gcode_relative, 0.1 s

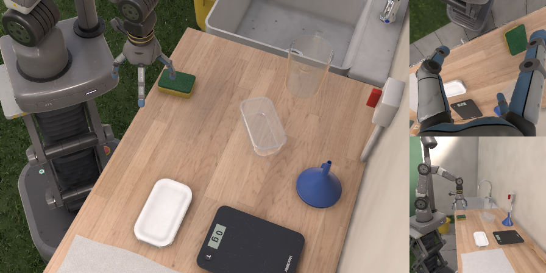R 250 206 205, 0 -1 -100, 38 92 -1, 122, tips 0 -68 123, 96 0 109, 0 67 123, -96 0 109. Camera 1084 -30 1224, -50 25 -83, 39 92 3

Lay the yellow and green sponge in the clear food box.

G91 G1 X-12.5 Y15.1 Z-7.9 A0.0 B-0.1 C-1.7 S121.9
